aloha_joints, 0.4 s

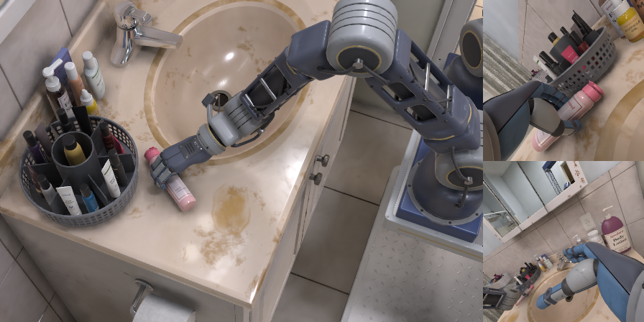R joints 52 1 0 134 83 87 -50, 527 -209 1129, 21 97 -15, 98 -21 -1, 81, tips 13 -10 103, 18 89 104, 3 90 105, -11 90 102. L joints 14 34 4 119 53 -44 -18, 732 332 871, 34 26 -91, -52 -75 -41, 32, tips 12 -12 104, 18 -57 105, 3 -56 106, -10 -58 102. Torso joints 446. Camera 331 892 2070, 20 -46 -86, -93 -38 -1
[0.242, 0.592, 0.064, 2.081, 0.920, -0.759, -0.311, 0.40, 0.012, -0.012, 0.104, 0.018, -0.057, 0.105, 0.003, -0.056, 0.106, -0.010, -0.058, 0.102, 0.905, 0.021, -0.005, 2.334, 1.451, 1.516, -0.864, 1.00, 0.013, -0.010, 0.103, 0.018, 0.089, 0.104, 0.003, 0.090, 0.105, -0.011, 0.090, 0.102, 0.446]

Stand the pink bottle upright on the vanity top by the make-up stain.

[0.242, 0.599, 0.064, 2.082, 0.915, -0.766, -0.305, 0.19, 0.014, -0.022, 0.103, 0.017, -0.050, 0.104, 0.003, -0.050, 0.104, -0.010, -0.048, 0.102, 0.905, 0.021, -0.005, 2.333, 1.451, 1.516, -0.863, 1.00, 0.013, -0.010, 0.103, 0.018, 0.089, 0.104, 0.003, 0.090, 0.105, -0.011, 0.090, 0.102, 0.446]
